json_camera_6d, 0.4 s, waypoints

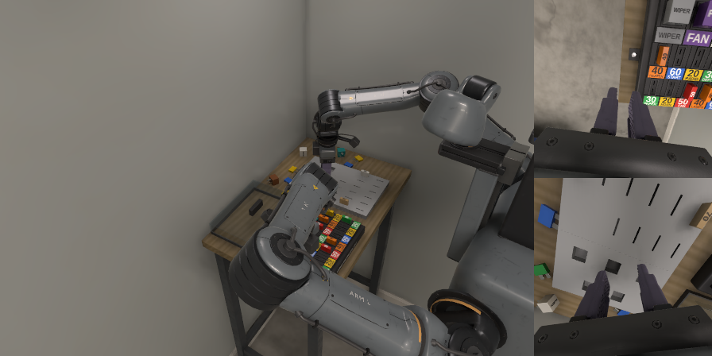R 201 -28 1380, 6 72 69, -4 69 -72, 41. L 85 215 1025, 7 77 64, 65 -52 56, 19. Base. Camera 948, -7 -77 -64
{"right": {"position": [0.201, -0.028, 1.380], "rotation": [0.997, -0.016, -0.074, -0.042, 0.693, -0.719], "gripper": 0.041}, "left": {"position": [0.085, 0.215, 1.025], "rotation": [-0.759, -0.377, 0.531, 0.648, -0.519, 0.557], "gripper": 0.019}, "base": [0.000, 0.000, 0.000]}

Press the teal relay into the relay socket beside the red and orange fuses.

{"right": {"position": [0.252, -0.084, 1.457], "rotation": [0.574, 0.553, -0.604, -0.816, 0.443, -0.371], "gripper": 0.041}, "left": {"position": [0.085, 0.216, 1.025], "rotation": [-0.759, -0.376, 0.532, 0.648, -0.519, 0.558], "gripper": 0.019}, "base": [0.000, 0.000, 0.000]}
